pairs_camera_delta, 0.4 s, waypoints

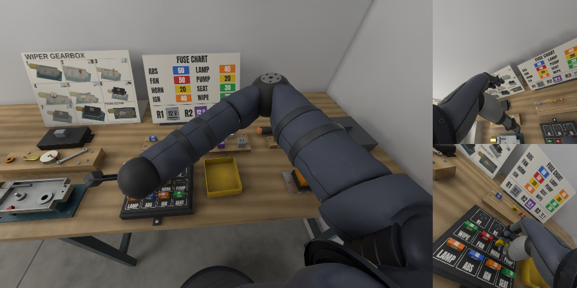R -155 105 509, 0 64 76, -8 -76 64, 4, tips 15 37 124, 23 56 125, 6 56 125, -10 43 56, -22 42 51. L -240 -307 264, 0 68 73, 34 69 -64, 96, tips 15 12 123, 21 -106 124, 4 -106 125, -13 -107 122, -28 -104 102. Base. Head -20 47. Camera 508, 0 -68 -73

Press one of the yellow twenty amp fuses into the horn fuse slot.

R: position x=+0 y=+4 z=+4 rotation rx=-0.1 ry=+0.0 rz=+0.0 grip=-4 thumb thumb_x=+2 thumb_y=+19 thumb_z=-7 index index_x=-2 index_y=-9 index_z=-4 middle middle_x=-1 middle_y=-9 middle_z=-4 ring ring_x=+0 ring_y=+0 ring_z=+0 little little_x=+0 little_y=+0 little_z=+0 | L: position x=+0 y=+0 z=+0 | base forward=+0 left=+0 turn_left=+0.0
